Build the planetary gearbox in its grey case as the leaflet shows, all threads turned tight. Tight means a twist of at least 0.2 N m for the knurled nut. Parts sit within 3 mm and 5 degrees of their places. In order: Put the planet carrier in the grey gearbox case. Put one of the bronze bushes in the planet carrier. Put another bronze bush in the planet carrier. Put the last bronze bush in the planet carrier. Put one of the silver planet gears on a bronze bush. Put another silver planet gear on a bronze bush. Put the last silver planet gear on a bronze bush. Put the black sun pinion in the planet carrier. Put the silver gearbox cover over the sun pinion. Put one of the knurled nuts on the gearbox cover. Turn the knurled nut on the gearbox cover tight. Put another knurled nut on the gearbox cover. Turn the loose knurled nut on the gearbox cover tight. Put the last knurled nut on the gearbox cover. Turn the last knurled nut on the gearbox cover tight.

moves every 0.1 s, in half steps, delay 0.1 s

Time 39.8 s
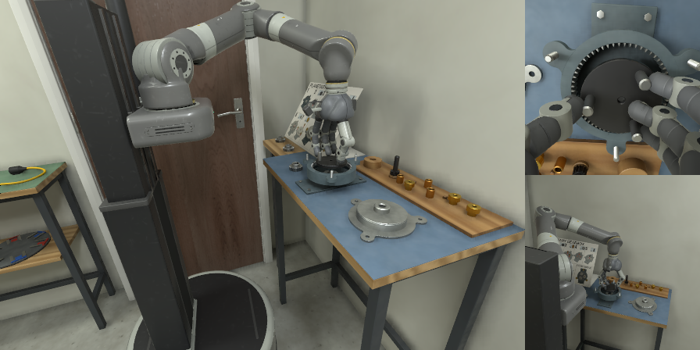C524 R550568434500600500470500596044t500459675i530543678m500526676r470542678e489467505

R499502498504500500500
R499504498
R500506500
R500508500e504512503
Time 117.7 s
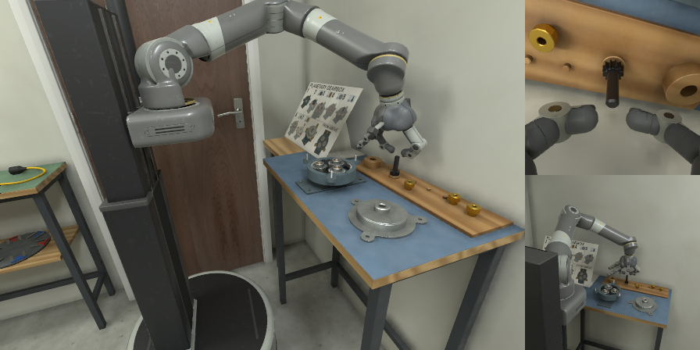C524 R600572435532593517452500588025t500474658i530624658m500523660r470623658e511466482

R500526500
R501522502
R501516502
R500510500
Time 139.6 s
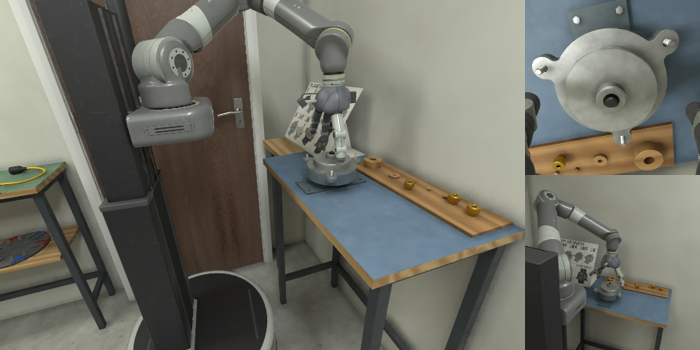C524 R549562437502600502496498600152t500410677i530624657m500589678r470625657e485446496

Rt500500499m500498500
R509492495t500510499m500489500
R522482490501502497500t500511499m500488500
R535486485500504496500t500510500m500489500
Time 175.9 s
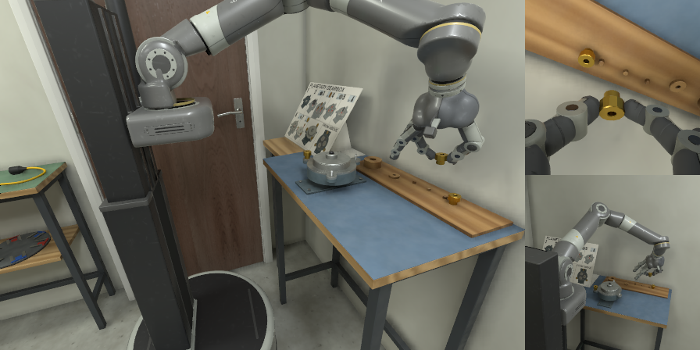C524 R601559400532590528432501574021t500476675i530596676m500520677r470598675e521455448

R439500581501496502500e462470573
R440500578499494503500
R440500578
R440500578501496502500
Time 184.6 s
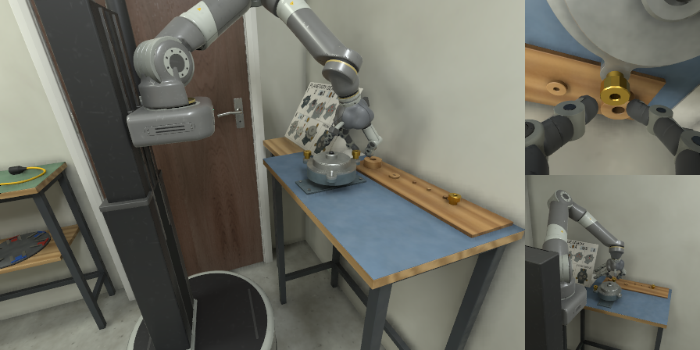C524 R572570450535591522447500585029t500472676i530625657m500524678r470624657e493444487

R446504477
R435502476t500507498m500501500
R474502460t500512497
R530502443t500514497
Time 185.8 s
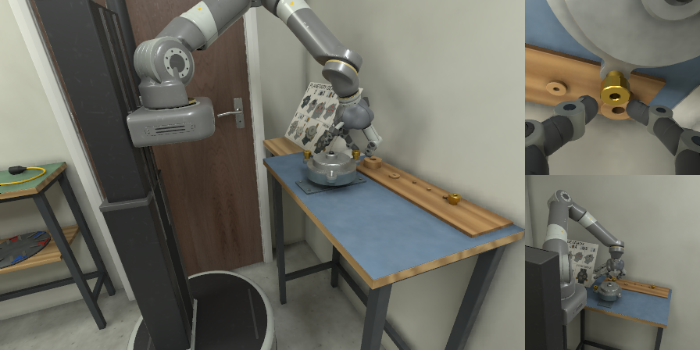C524 R572570450535591522447500585028t500472676i530624657m500524678r470625657e493444487

R446504477m500502500
R434502475t500507498
R473502458t500512497
R530502443t500514497e547518470
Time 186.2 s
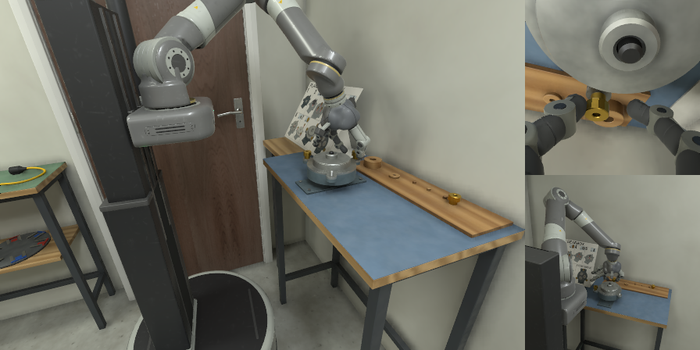C524 R562570444536591522447500585036t500466677i530624657m500526678r470625657e493442485

R551504463t500506499
R543502504t500501500
R554496520t500498501m500496500
R563500523m500491499
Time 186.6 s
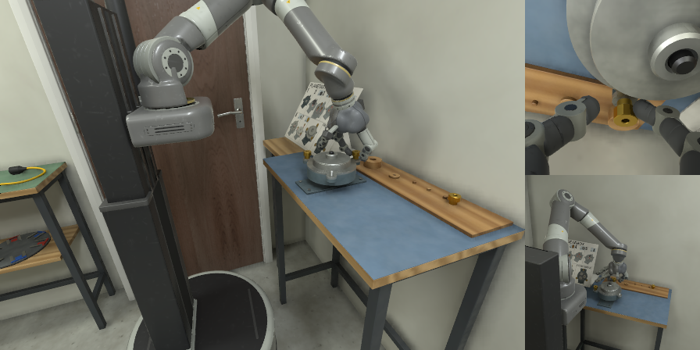C524 R571570440535591523446499584036t500474675i530624657m500534679r470625657e499446482

R519502542m500489498e480504527
R464500563
R448496538m500499500
R456500494m500501500
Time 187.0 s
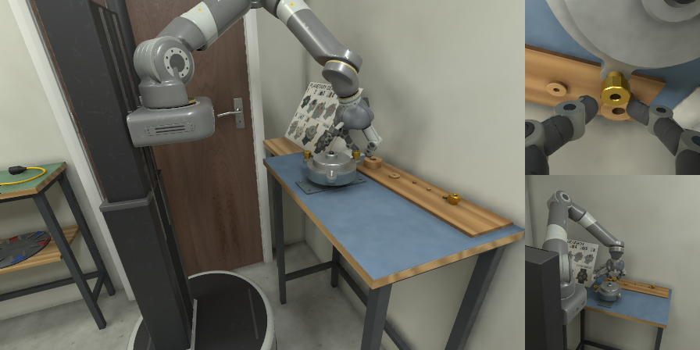C524 R572570450535591522447500585028t500472676i530624657m500524678r470625657e493445487

R446504477
R431502478t500506498m500501500
R466502480t500512497e506500494
R520502473t500514496e527514487
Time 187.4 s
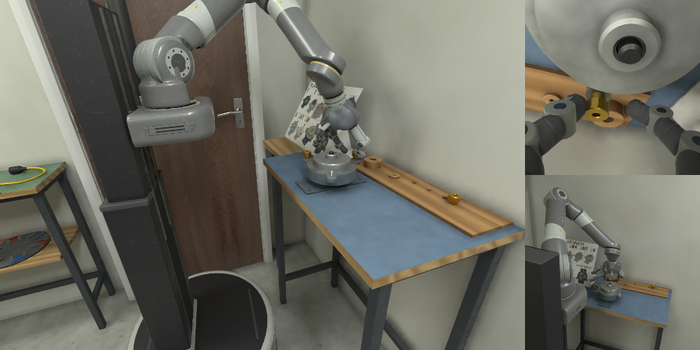C524 R562570445536591522447500585037t500465677i530624657m500525678r470625657e492442486

R541502482t500511497
R530500502t500507498
R512498509t500500501
Rt500497501
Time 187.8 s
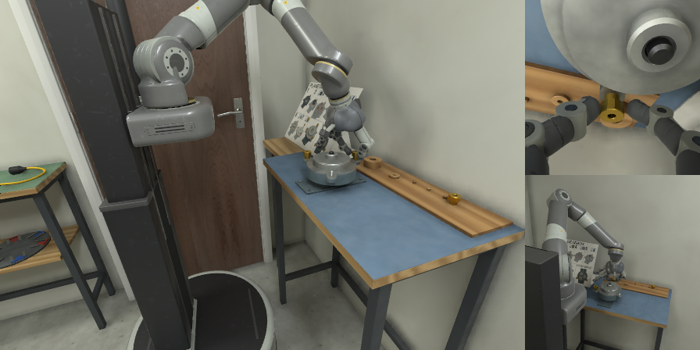C524 R569571442535591522447500585026t500476675i530624657m500525678r470625657e495444485

hold
hold
R485498494t500499500
R478498485499498498500
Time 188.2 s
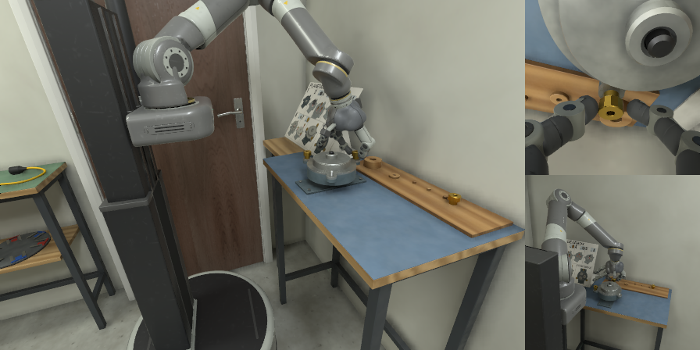C524 R569571443535591522447500585029t500473676i530624657m500525678r470625657e495444485

R490500474
R510500467
R526500488
R534500513e506514503
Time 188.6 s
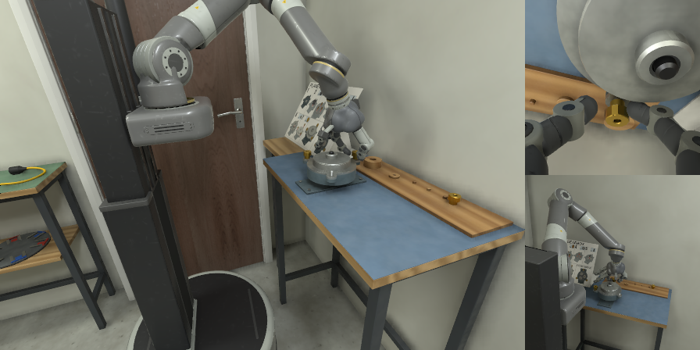C524 R568570438536591522446500584032t500472676i530624657m500528678r470625657e497444482

R554500520e512520505
R563502520m500492499e514520501
R522502540m500489498e485504519
R467498566m500495499e454488537
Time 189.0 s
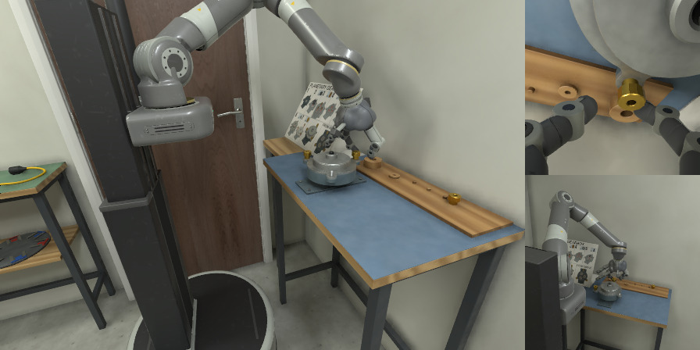C524 R578571442535591522446500584031t500472676i530624657m500527678r470625657e498447484

R448496542m500499500e460482526
R457500496m500501500e482486505
R451504477e487486498
R432502471m500501500e486484496
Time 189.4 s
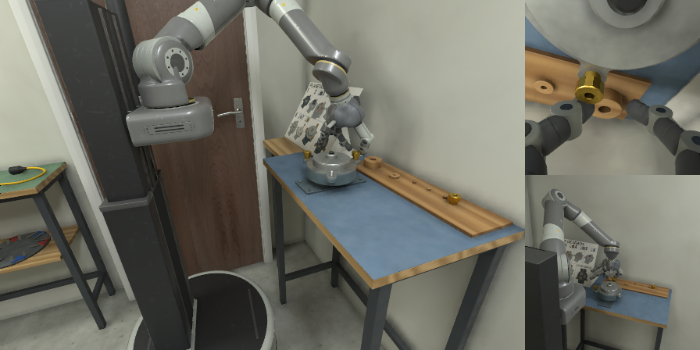C524 R571570449537590522446501584035t500466677i530624657m500525678r470625657e492443488

R463502457t500511498e517498481
R521502443t500515497e547516465
R550504462t500508498e538518474
R546502500t500501500e518514495
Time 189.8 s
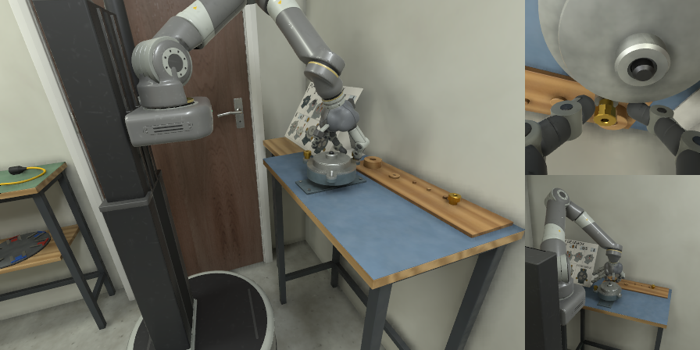C524 R568571438536591522446501584029t500473676i530624657m500526678r470625657e497445483

R553496521e513516502
R564500522m500491499e514520501
R522504540m500489498e485504519
R466500564t500499500m500495499e454486537
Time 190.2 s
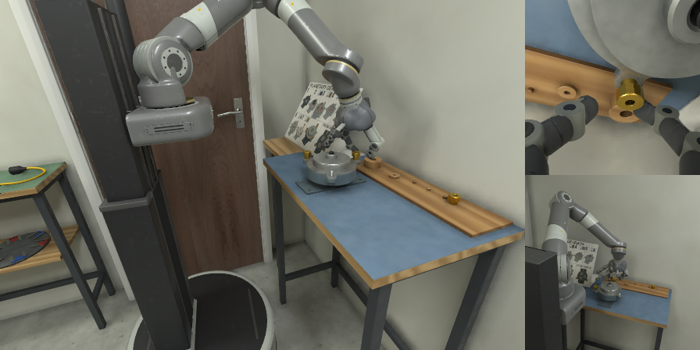C524 R578571442535591522446500584030t500473676i530624657m500527678r470625657e498447484

R448496542m500499500e460482526
R455498497m500502500e481486503
R451504477e487486498
R433504473t500505499m500501500e487484498
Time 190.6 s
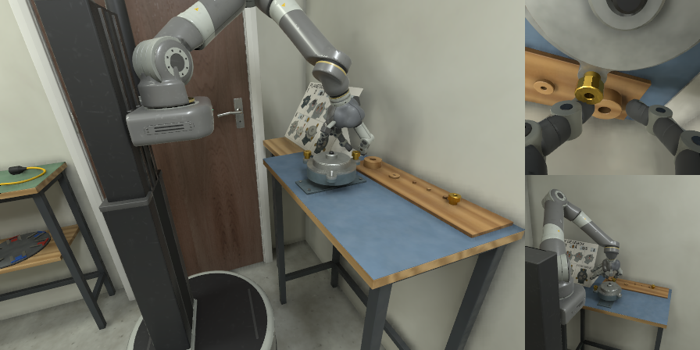C524 R571570449537590522446501584035t500466677i530624657m500525678r470625657e492444488

R462502455t500511498e517498481
R518500440t500517497e545514466
R547502461t500509498e537518475
R544502501t500502499e515514494
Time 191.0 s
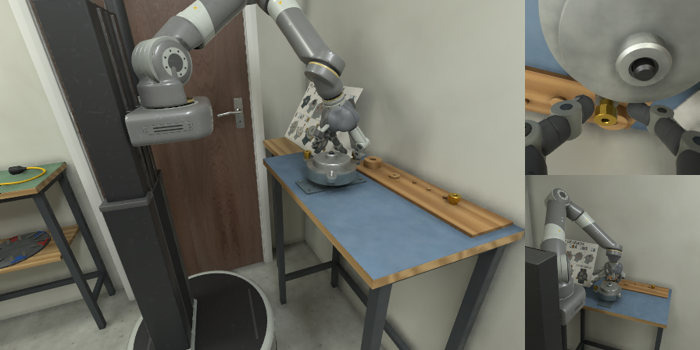C524 R568571438536591522446501584030t500473676i530624657m500526678r470625657e497445483

R553496521t500499500e512516500
R568498524t500498500m500493499e514518501
R525504541m500490499e487504518
R468500563e454486537
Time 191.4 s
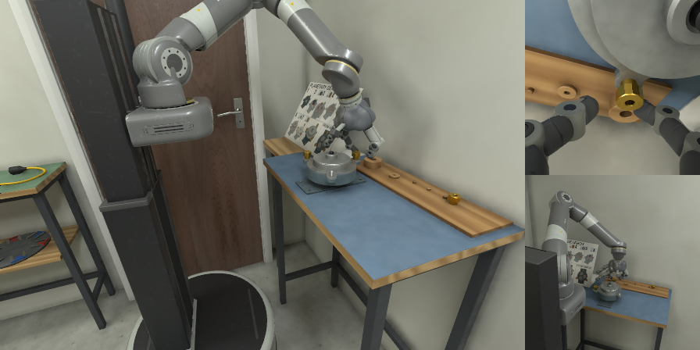C524 R578571442535591522446500584031t500473675i530624657m500527678r470625657e498447484

R448496542m500499500e460484526
R455498497m500501500e482486505
R451504477t500501500e487484498
R430504472t500504499e485484497
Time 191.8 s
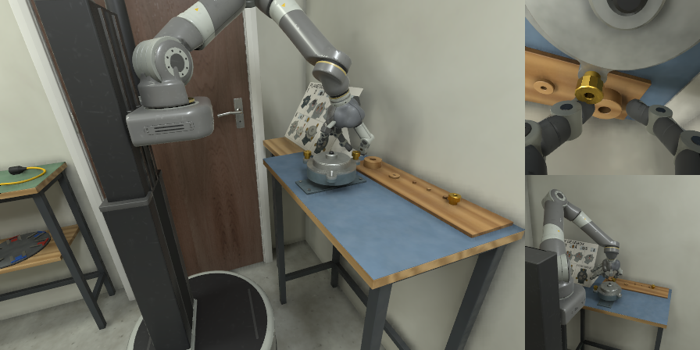C524 R571570450537590523445501584033t500469677i530624657m500525678r470625657e492443488

R447506458e506498490
R484506450501504506500t500517497e530510479
R526500481503490501500t500517496
R531506503501480502500t500506499
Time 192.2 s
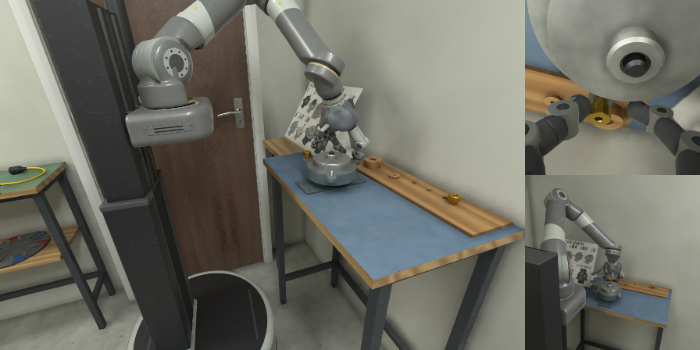C524 R566570442536590524444500583031t500471676i530624657m500525678r470625657e496445484

R517502507500486500500t500501500
R502500504500494500500t500499500
R499500503t500499500
hold
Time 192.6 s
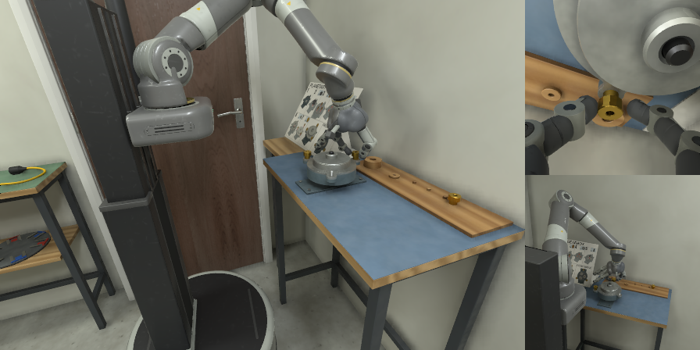C524 R569571443533591527437500577029t500472676i530624657m500525678r470625657e498446483

Rm500496500
Rm500495500
Rm500495500
Rm500495500
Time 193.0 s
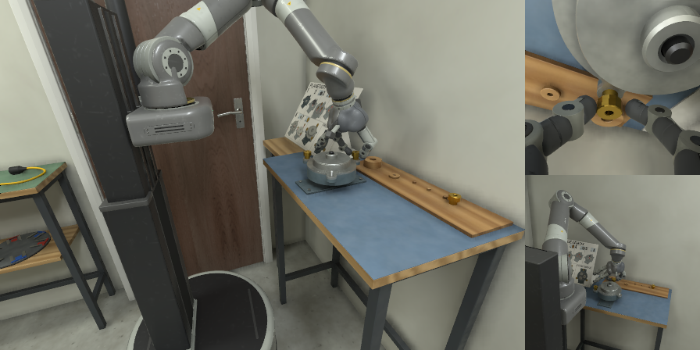C524 R569571443533591527437500577026t500472676i530624657m500522678r470625657e498446483

Rm500495500
Rm500499500
Rt500511496i500497503m500484493r500497503
Rt500522492i500493506m500468484r500493506
R502500499500504500500t500530487i500493506m500458475r500493506
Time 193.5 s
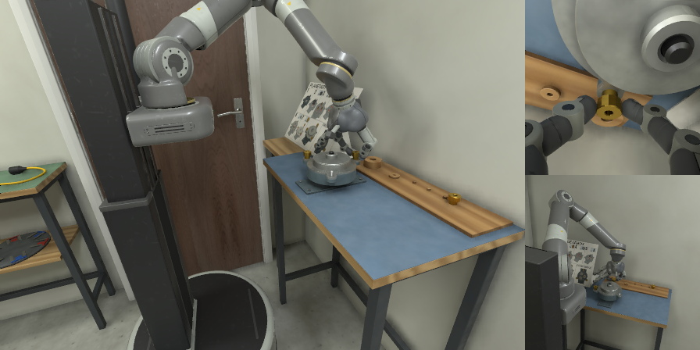C524 R569571443533591527437500577021t500473675i530623658m500518678r470623658e498446483

R502498499500524500500i500492506m500459476r500492506
R501498502500544500500i500492506m500458476r500492506
R499498503497552499500i500492506r500492506e462496534
R499498503497554499500i500492505r500492505
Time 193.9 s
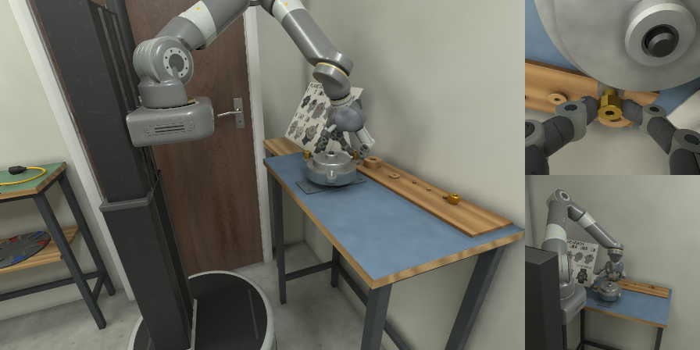C524 R570571444538591519456500590019t500475675i530613666m500517677r470613666e493444488

R501498502500554500500i500492505r500492505
R501498502500554500500i500492505r500492505e465498528
R499498503500554500500i500492505r500492505
R495498503497550499500
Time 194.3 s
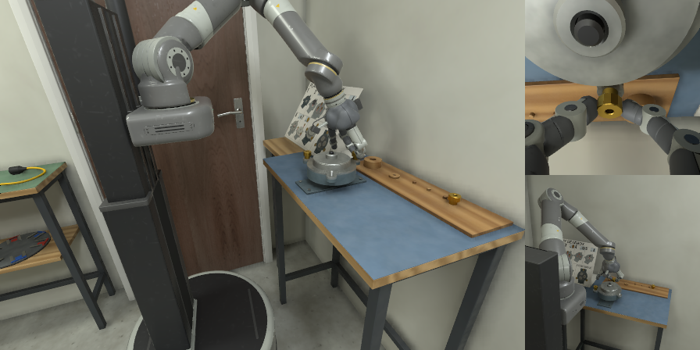C524 R571571444542591503495500600018t500475675i530604672m500516677r470604672e486444493

R494500501497532499500
hold
R488498500
Rt500528487i500500499m500462477
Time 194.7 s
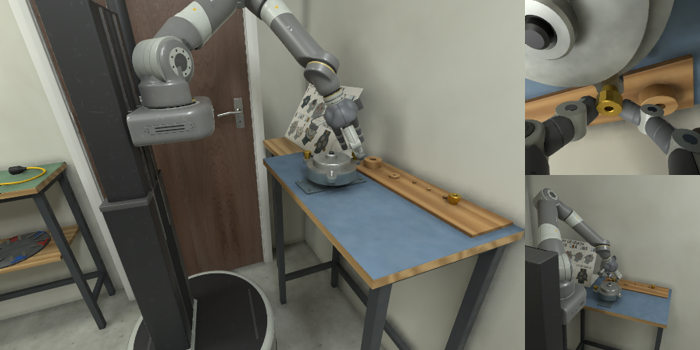C524 R572571444543590494514500599016t500475675i530599675m500515677r470599675e484444495

R497498499500500500500
Ri500499500
Ri500496502
hold
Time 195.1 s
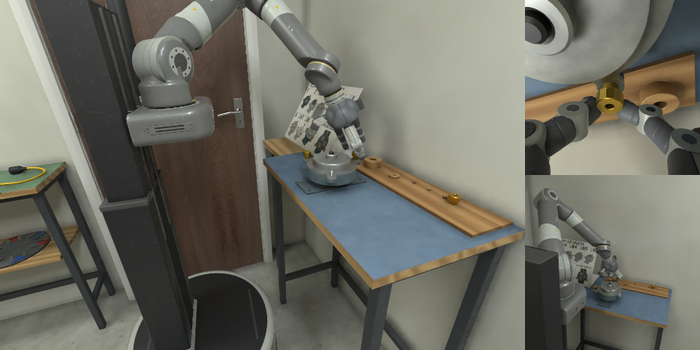C524 R573571444543590494515500599013t500477674i530598675m500513676r470599675e484444495

Rt500522490i500498501m500468482
Rt500509497i500501499m500486494
Rt500499500i500502499m500500501
Rt500498500m500501500
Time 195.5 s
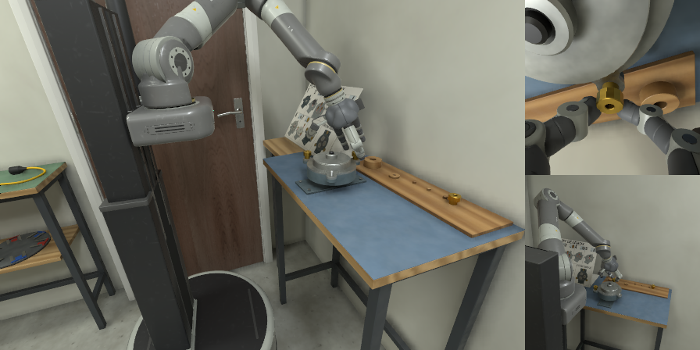C524 R572571444543590494515500599016t500476675i530596676m500515677r470599675e484444495

Rt500498499m500502499
Rt500497499m500503499
hold
hold
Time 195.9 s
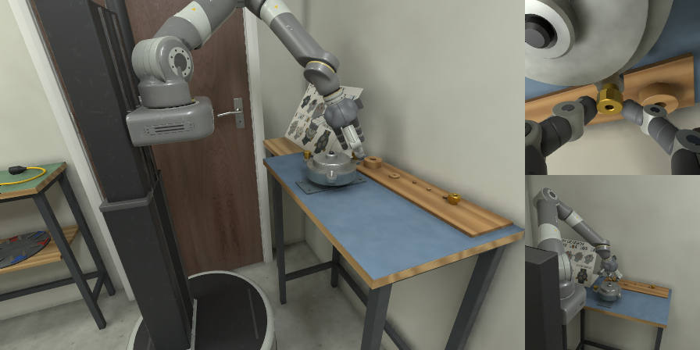C524 R571571444543590494515500599024t500472674i530597675m500519677r470599675e484443495

R498500501500498500500
R493500499499476503500
R486502496499448503500
R489502492501436502500t500501500e536502474
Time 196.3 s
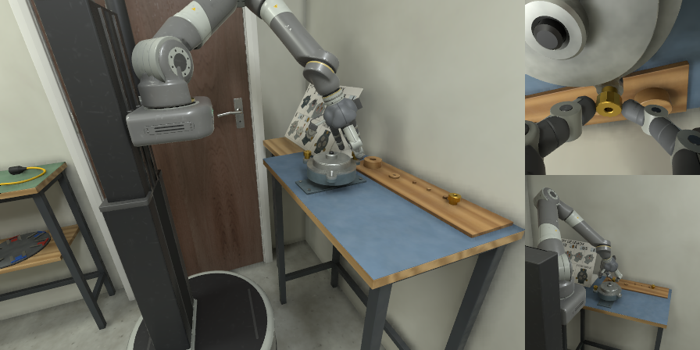C524 R570571444542591502495501600025t500471674i530597675m500519677r470599675e486443492

R496500493500434500500t500499501i500522486m500503501r500517489e541508471
R500500496500454500500t500501502i500527482r500526482e532506476
Rt500502502i500522484
Rt500503501
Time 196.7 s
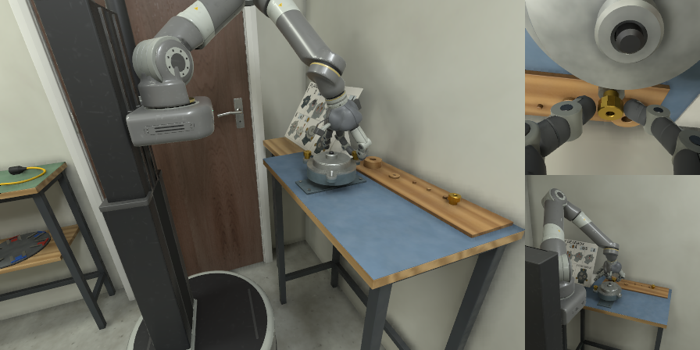C524 R569571443539591515463501593027t500471676i530621660m500522678r470622660e492444488

Rt500505500
Rt500506500
Rt500509497i500499502m500488496r500501499
Rt500519492i500495504m500472488r500497502
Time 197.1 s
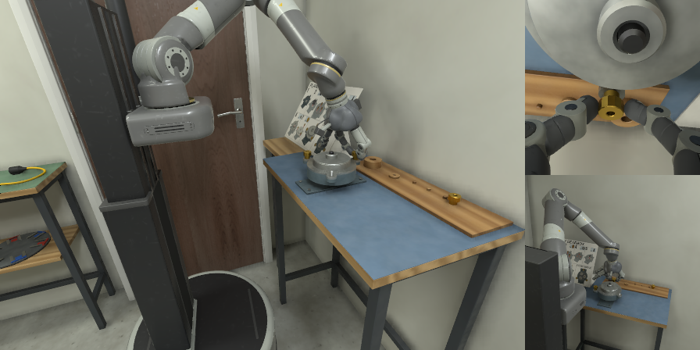C524 R569571443539591515463500593022t500475676i530624657m500521677r470623659e492444488

Rt500528487i500493506m500459478r500493505
R499500503500516500500t500528487i500492506m500460478r500492506
R498498505500538500500t500529486i500492506m500459477r500495504
R498498505500550500500i500492506m500459478r500498502
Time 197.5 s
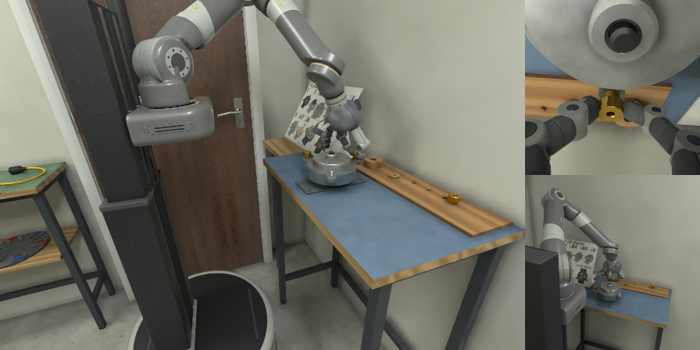C524 R569571443541591510476500597019t500476675i530615664m500519676r470610669e489443490

R498498505500552500500i500492505m500460478r500499500e466498525
R501498506500552500500i500492505r500499501
R506498506499552498500i500492505r500497502
R507498505499550498500i500492505m500461479r500495503
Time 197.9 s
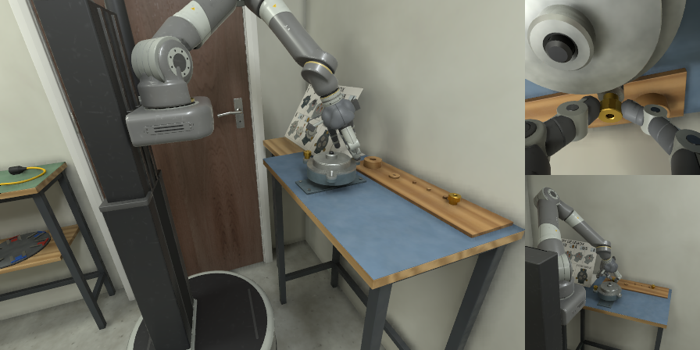C524 R569571444541591494514500599018t500476675i530606671m500518676r470608670e483443494

R507498505500548500500t500529487i500492504r500497501e486496508
R511498503499538498500i500493504r500498501e494496501
Ri500494503r500497502e500498500
R511496496501506497500m500463480r500495503
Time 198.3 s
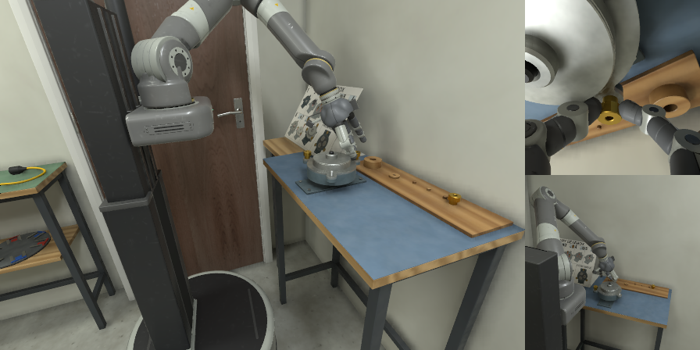C524 R568571445538591484538501592016t500477675i530597676m500516676r470604672e481441495

Rt500529487r500497501
hold
R502500499500500500500r500499500
Rr500496502
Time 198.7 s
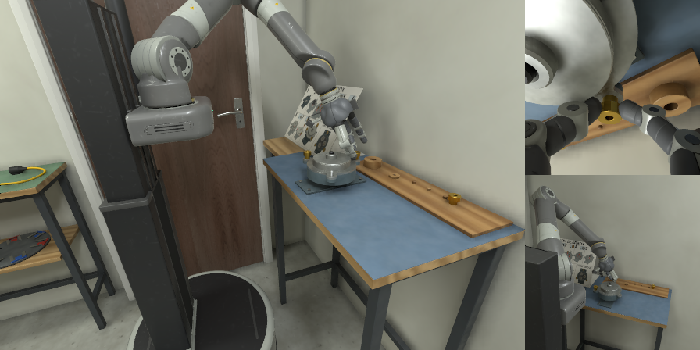C524 R568571445538591484538500592015t500477675i530595676m500516676r470600674e481441495

hold
hold
R500500500500500500500
hold
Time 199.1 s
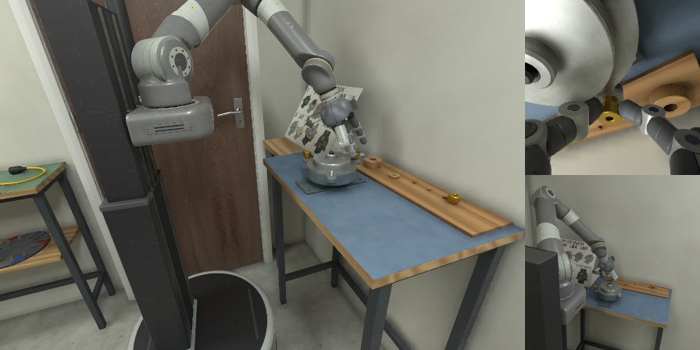C524 R568571445538591484537500593015t500477675i530595676m500516676r470597676e481441495

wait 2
Rt500521491m500471486r500499500
Rt500507497m500490496
Rt500499500m500501500r500501500
Rt500498500m500502500r500501500
Rt500497500m500503500
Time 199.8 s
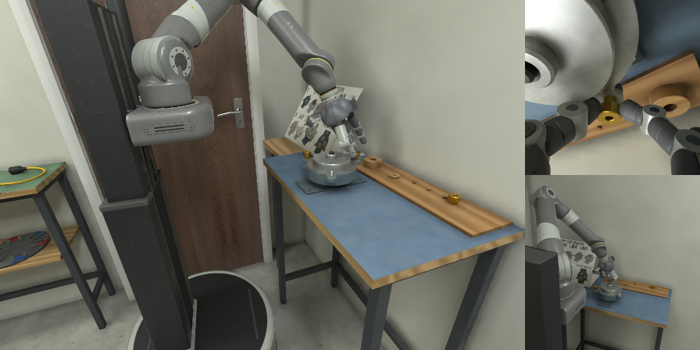C524 R568571445538591484537500593019t500475675i530595676m500518676r470597676e481441495

Rt500497500m500503500
Rt500497500
Rt500497500m500501500
R499498498t500497500
R504484495499504498500t500497500
R512468493t500497500
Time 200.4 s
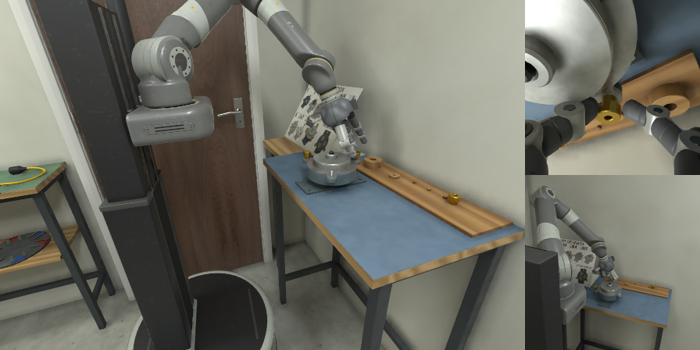C524 R568571445538591484538501592024t500473675i530595676m500521676r470597676e480441495

R519464485500496500500t500500501i500510495m500503500r500509495
R526470472502490504500t500497501i500517491m500507501r500516491
R544482451501482506500i500519489m500508502r500516490
R559494436500476509500i500515489m500506501r500514490
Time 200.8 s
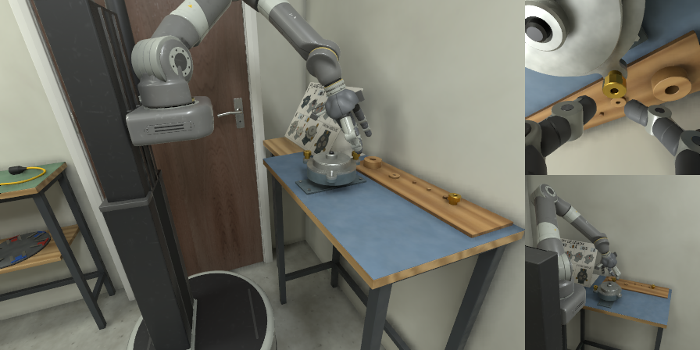C524 R573564440538591486534501594031t500471676i530608670m500525677r470609670e484438490

R567500427501472511500t500498500i500511492r500511491
R568498424501470511500i500509492r500510492
R566498425500472509500i500506495
R566498425500472509500i500504497
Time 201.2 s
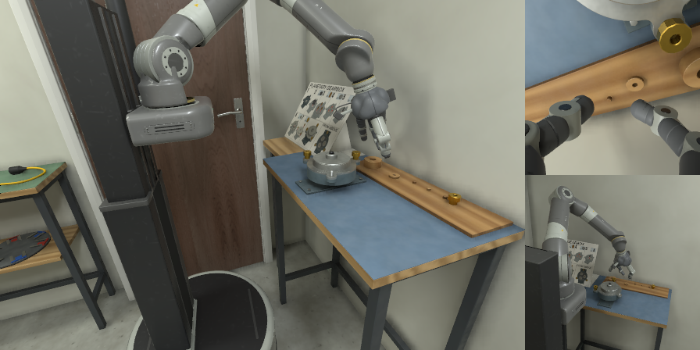C524 R588563424532594494512503599037t500468676i530622659m500529678r470623659e502443475

R570500428500472509500r500501499
R569500426500472509500
R567500427502470508500
R567502427502470508500
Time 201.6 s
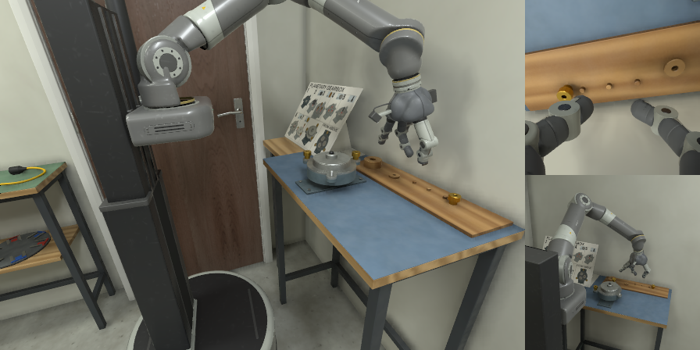C524 R603564408525597500490503599038t500468676i530625657m500529678r470624657e517452457

R562514434500470509500
R553530443500474509500
R536548462502486504500
R522556477
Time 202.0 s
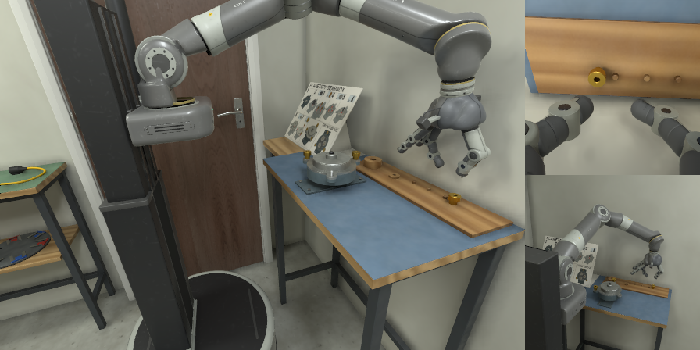C524 R615569394517598505469500595038t500468676i530625657m500529678r470624657e527466439

R510550492
R503540501
R501524502
R500506500499500498500
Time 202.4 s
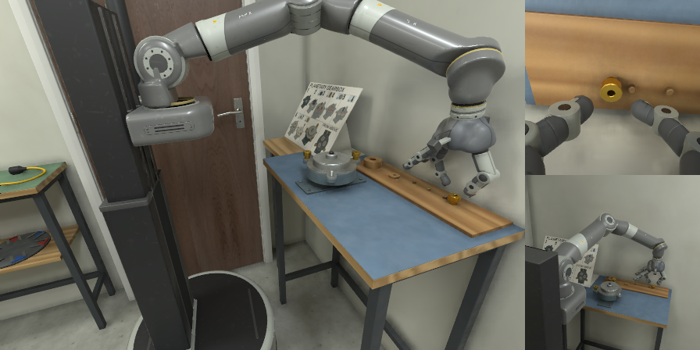C524 R617579392518598506469500595038t500468676i530625657m500529678r470624657e529472437

hold
hold
R500510500
R499520498
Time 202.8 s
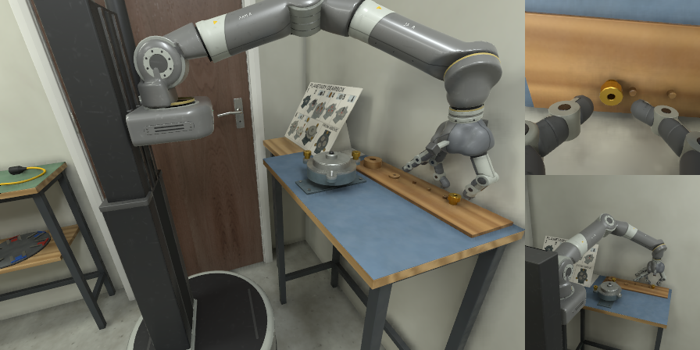C524 R617579392518598506469500595038t500468676i530625657m500529678r470624657e529472438

R497524499
R498518501
R498514501
R500510500t500504500m500497500
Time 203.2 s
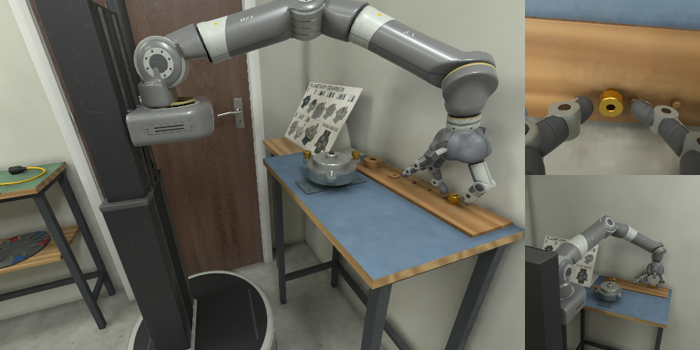C524 R616584392518598506469500595038t500468676i530625657m500529678r470624657e529475437

Rt500511500m500489500
Rt500502499m500496499r500499501
Rt500505499i500496503m500491498r500494505
Rt500509497i500493506m500487496r500493506
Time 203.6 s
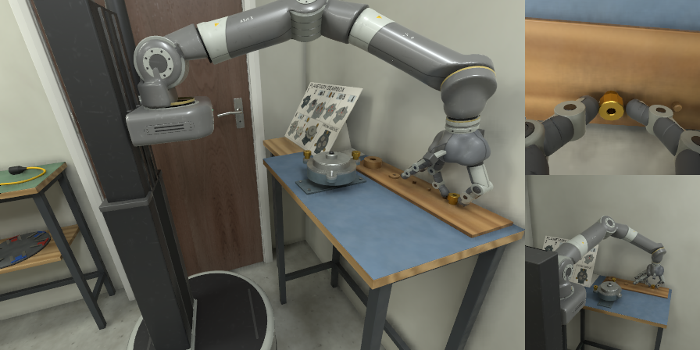C524 R616585392518598506469500595026t500474675i530624657m500523677r470624658e529475437

Rt500509498i500493506r500492506
R500496500i500492506m500490497r500492506
R500482500i500492506m500490497r500492506
R500466500i500492506m500489497r500492505
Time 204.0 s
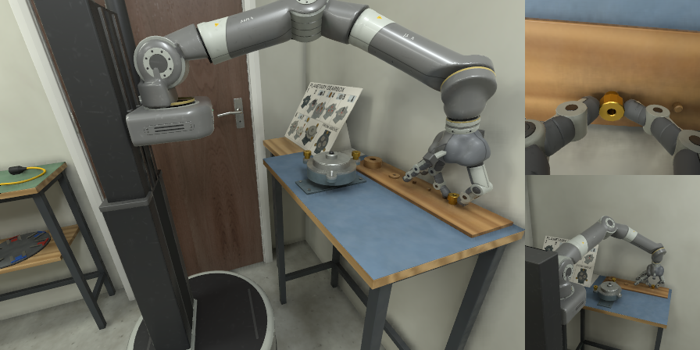C524 R616585392518598506469500595022t500476675i530615665m500521677r470614665e529474437

R496446500i500492505r500492505
R490432503t500508498i500492505r500492505
R477420508r500492505
R461418512500496500500i500494503r500492504
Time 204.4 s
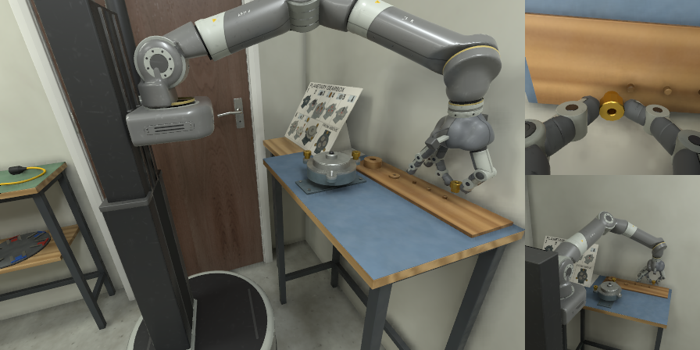C524 R615572392519598506469500595021t500476675i530605671m500521677r470604672e526464440

R449438514501482502500
R442460515499468503500
R439478517499458503500i500496502m500488496r500496501
R432486521501450502500
